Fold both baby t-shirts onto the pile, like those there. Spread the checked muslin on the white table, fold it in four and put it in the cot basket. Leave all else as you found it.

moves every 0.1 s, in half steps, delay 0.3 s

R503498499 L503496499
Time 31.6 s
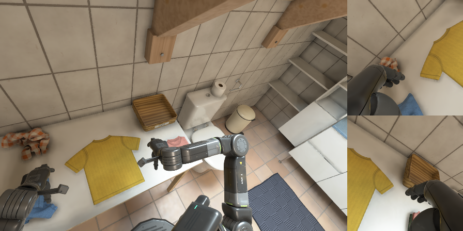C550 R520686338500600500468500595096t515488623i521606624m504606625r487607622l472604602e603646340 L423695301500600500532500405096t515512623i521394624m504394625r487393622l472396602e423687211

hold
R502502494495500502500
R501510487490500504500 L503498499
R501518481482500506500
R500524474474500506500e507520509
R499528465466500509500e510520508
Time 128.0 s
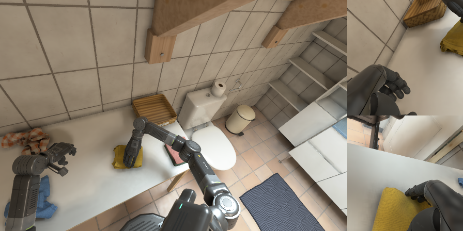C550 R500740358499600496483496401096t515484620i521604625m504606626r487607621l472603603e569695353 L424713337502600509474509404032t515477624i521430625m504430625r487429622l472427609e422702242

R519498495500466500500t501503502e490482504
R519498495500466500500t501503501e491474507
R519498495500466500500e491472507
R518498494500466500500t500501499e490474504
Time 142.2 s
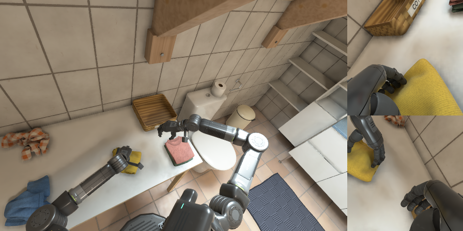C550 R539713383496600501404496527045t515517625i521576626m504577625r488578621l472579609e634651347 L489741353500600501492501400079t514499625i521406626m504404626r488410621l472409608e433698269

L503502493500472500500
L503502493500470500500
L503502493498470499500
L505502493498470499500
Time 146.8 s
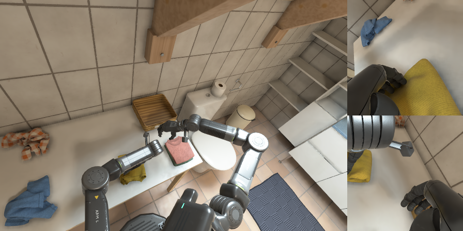C550 R539713383496600501404496527045t515517625i521576626m504577625r488578621l472579609e634651347 L496741346499600500594501533080t513500625i521406625m504404626r488410621l472409608e467679300

R499498497 L497472497500504500500e495472502
L496468498501506498500e493470501
R497498497 L496466498501508498500e492474499
L494468498500508500500t501506500i500495500m500496500r500491500l500494498e492476499
L494470498500510500500e492478499
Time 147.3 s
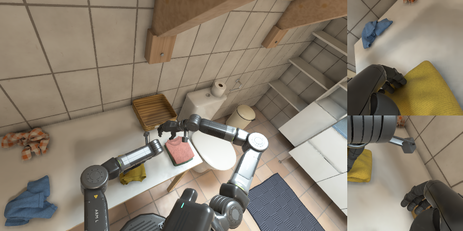C550 R539713383497600501404496527045t515517625i521576626m504577625r488578621l472579609e634651347 L496738346499600500595501532080t514500625i521406625m504404626r488410621l472409608e466676301

R497500497 L494474498500512500500r500492500l500494498
L494476498500514500500l500497498
R495500496 L493482497500514500500i500501500m500502500r500501500l500499500
R495500496 L492490499500516500500t500499500m500500499
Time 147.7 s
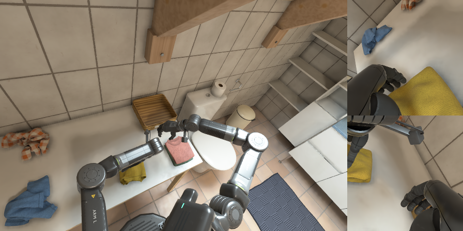C550 R539713383497600501404496527045t515517625i521576626m504577625r488578621l472579609e634651347 L495732346499600500597500526088t515505625i521402626m504401626r487403622l472404606e464671300

R493500495 L492494499500518500500t500491502i500505501m500502500r500503500l499500500
R493500495 L490494498500524500500t500498500i500502500m500502500l500501500e487474495
R494500493 L489496500501528498500t500499499i500504500m500505500r500504500l500502501e485462494
R494502493 L489496500501532498500e480464490
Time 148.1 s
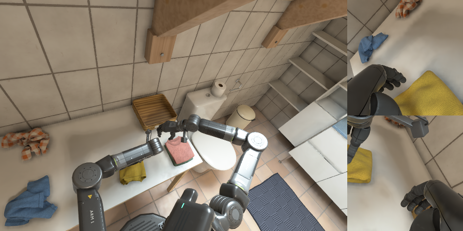C550 R538714382496600501404496527045t515517625i521576626m504577625r488578621l472579609e633651347 L494729346500600500599500514088t515505625i521402626m504402625r487402622l472402606e460667299

R494502493 L487496499500534500500t500500499i500503500m500504500r500504500l500503501
R492500494 L487494501500536500500t499497500r500502500
R492502494 L487496501498538499500r500503500l500503501
R492502494 L487496501499538497500t500487501i500506500m500504500
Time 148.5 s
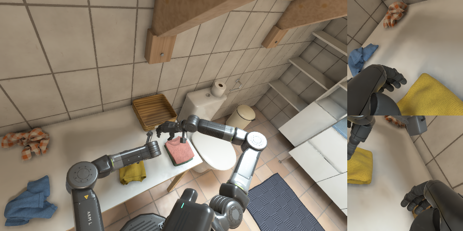C550 R537714382497600501404496527045t515517625i521576626m504577625r488578621l472579609e633651348 L492728346500600501600500496081t516502625i521406626m504406625r488405622l472404606e458662298

R494500493 L487496499501538498500t500497500i500503500r500503500l500502501
R492500492 L487498499501538498500t500499500
R490500492498502499500 L488498502500538500500t500501500i500501500r500503500l501502501
R488502493499506497500 L488496502500538500500t501489500i500506500m500503500
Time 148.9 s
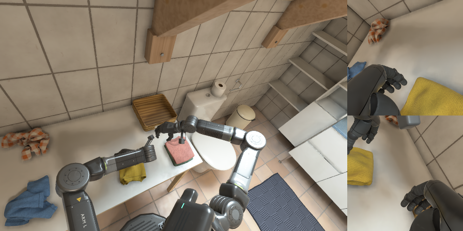C550 R536715381497600501404496527045t515517625i521576626m504577625r488578621l472579609e632650348 L489728347501600499595499470074t515498625i521409626m504408625r488409621l472407608e452659294

R488504493499508497500 L487496501500538500500t500499499i500503500r500503500l500503501e471484477
R483504489498510499500 L487498501499538497500t500500499
R482504486498510499500 L488498502499534497500t500501500i500501500m500502500
R487502490 L494496500500522500500t499500500i500499500m500501500
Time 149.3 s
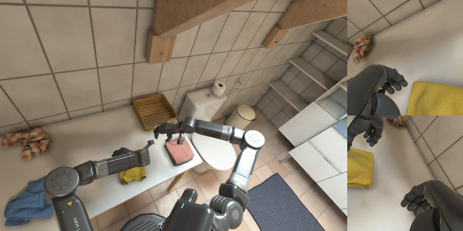C550 R534716380497600500404497529045t515517625i521576626m504577625r488578621l472579609e630650349 L487728347501600499583499445066t515493625i521413626m504412625r488412621l473409609e445658290

Lt500499500
L501498498t500501500
hold
R497498497500502500500 L498498499501502498500t500499500i500501500m500501500r500502500l500502500
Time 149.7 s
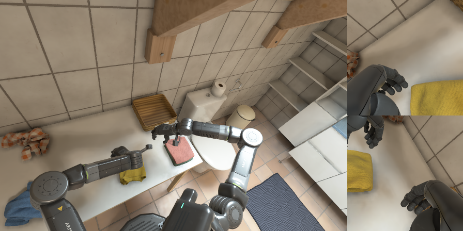C550 R531717378498600500406498534045t515517625i521576626m504577625r488578621l472579609e627648350 L485727348501600498568498427062t515492625i521415626m504414625r488413621l472412609e440656286

R487500490498506499500 L494498500501514498500t500496500
R477504484497508497500 L489498500500528500500t501488500i500505500m500503500r500503500l500503500
R469508481497510497500 L487498501498536499500t500498500i500503500
R467510480499512497500 L488498502498538499500t500495500i500503500m500503500r500503500l500503500e474496474
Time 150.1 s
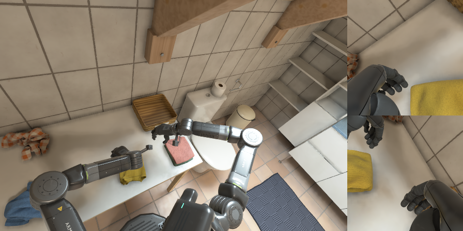C550 R531717378498600499406498535045t515517625i521576626m504577625r488578621l472579609e626648351 L485727348502600498567498425062t515492625i521414626m504415625r488414621l472413610e439656285

R466510477498512499500 L490496504500538500500t499502500l500501500e478492475
R463510476498512499500 L491496505501538498500t500495499i500502499r500504500l500503500e480494476
R461512475496512498500 L491496505499536497500t501486498i500507499m500504499
R459514474497514497500 L490498504498534499500t500499500i500504500m500504500r500503500l500503500
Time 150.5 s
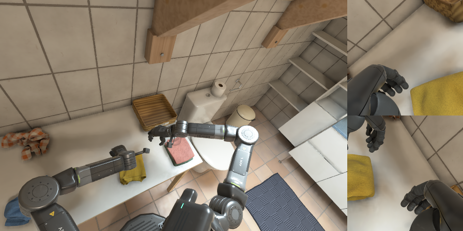C550 R525719375500600498409501541045t515517625i521576626m504577625r488578621l472579609e621647353 L483727349501600497549497413053t515486625i521418626m504417625r488417622l472416609e435655281

R461514475497514497500 L491498505498532499500t500496500i500504500m500503500r500502500
R460512477498514499500 L494498504498528499500t499507500i500499500
R467514480498512499500 L496500505500524500500t500504500i500499500
R471512481497512497500 L498500506500522500500
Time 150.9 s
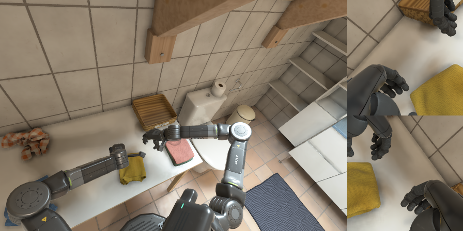C550 R518722371501600495413503549045t515517625i521576626m504577625r488578621l472579609e612646356 L481727350501600496524496403039t516477624i521423625m504421625r488421622l472419610e431654276

R477510484497512497500 L500502506498522499500
R479510487498512499500 L500502506498520499500t500501500
R483510489498510499500 L501504507498518499500
R487510490498508499500 L501506507500516500500e503498503
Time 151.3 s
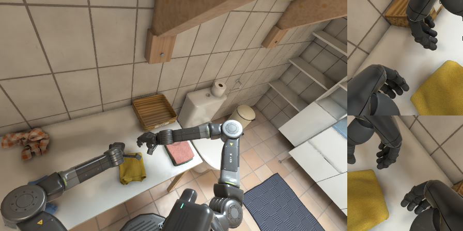C550 R510725366502600493418506557045t515517625i521576626m504577625r488578621l472579609e603647358 L480728352500600495506495400045t515483624i521423625m504422625r488422622l472420609e429655274

R489508491498506499500 L503506508500514500500
R490508494498506499500 L501504507500514500500
R492506494 L504504506498514499500
R492506492500504500500 L504506506498512499500
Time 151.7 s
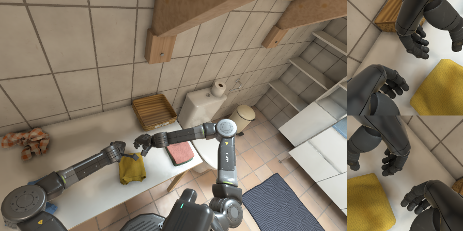C550 R507728364502600491423508563045t515517625i521576626m504577625r488578621l472579609e598648359 L480729353499600493492493401046t515484624i521423625m504422625r488422622l472420609e429655274

R494506493500504500500 L504506506497510501500
R495506496498506499500 L502506505498508499500
R495504496e491496501 L501504503499508493500
R495504496500504500500 L499506502496508488500
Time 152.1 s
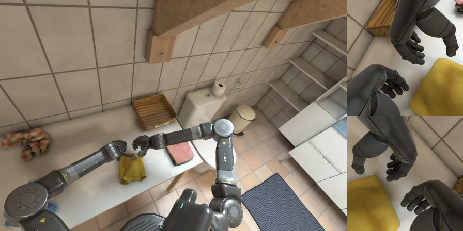C550 R505730363503599490425509566045t515517625i521576626m504577625r488578621l472579609e595649359 L481730355499600492482492402046t515484624i521423625m504422625r488422622l472420609e430656276

R497504497500504500500 L498504499498506490500
R499502497
hold
hold
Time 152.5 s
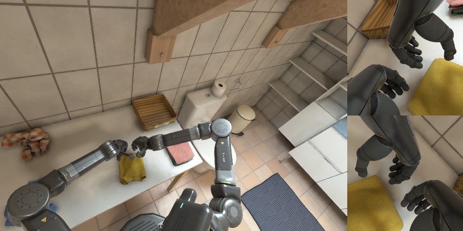C550 R504731362502599489427509568045t515517625i521576626m504577625r488578621l472579609e593650359 L481732356502599490476491403046t515484624i521423625m504422625r488422622l472420609e430659276

hold
R500504500 L502502501
R498508504 L503506503498500499500
R500510506 L504510506
R500510506 L505510509
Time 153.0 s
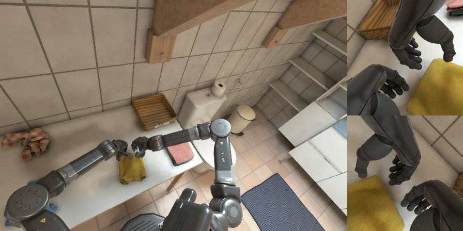C550 R503732362502599489428509569045t515517625i521576626m504577625r488578621l472579609e593650360 L481732356504599490475491404046t515484624i521423625m504422625r488422622l472420609e430660276

R500514504 L506512507
R499516502 L505514504
R500516500 L502514501
R500514500 L500514500
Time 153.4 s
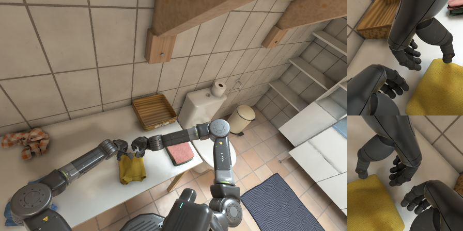C550 R503734364502599489428510569045t515517625i521576626m504577625r488578621l472579609e592651360 L482734358504599489475490404046t515484624i521423625m504422625r488422622l472420609e431661277

R501514498 L499514497
R501516498 L499516497
R501514498 L501514498
R501512498 L501512498e505502504
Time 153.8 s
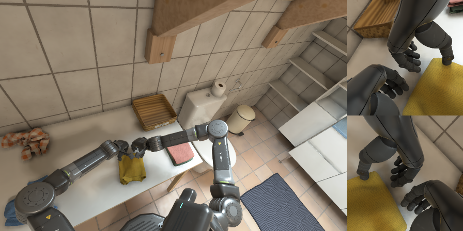C550 R503738364502599489428510569045t515517625i521576626m504577625r488578621l472579609e591654360 L482738359504599489475490404046t515484624i521423625m504422625r488422622l472420609e432664278

R501510498 L501510498
R501508498 L501508498
hold
R499500497
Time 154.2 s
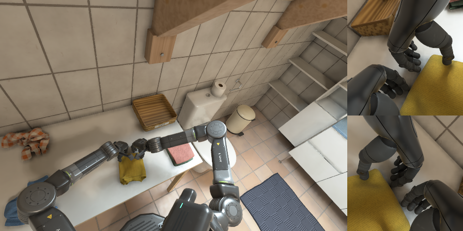C550 R503741364502599489428510569045t515517625i521576626m504577625r488578621l472579609e591656361 L482741359504599489475490404046t515484624i521423625m504422625r488422622l472420609e432665279

Rt499500499
L501500498
hold
hold
Lt500500501
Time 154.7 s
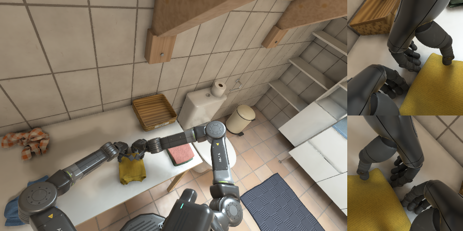C550 R503742364502599489428510569045t515516624i521576626m504577625r488578621l472579609e590657361 L482742359504599489475490404046t515484624i521423625m504422625r488422622l472420609e432665279

R499500497
Lm500501500
Rt500500501
hold
Rt500501501
Rm499501500
Rt500503500i500498500m500500501r500495500l500496500 Lt500497499i500501500r500505500l500504500
R502500496t501508499i500495499m500498500r500493500l500493500 L500500496t500493499i500503500m500501500r500506500l500506500
R503500497t501512498i500493499m500497500 Lt500497499i500504500m500504500r500503500l500503500
R504500495t501513497i500493499m500495499r500496500l500496500 L498500495t500496500i500502500m500501500r500503500l500503500
Rt501511498i500494499m500495499r500497500l500497500 L498500495t500499500i500502500m500501500
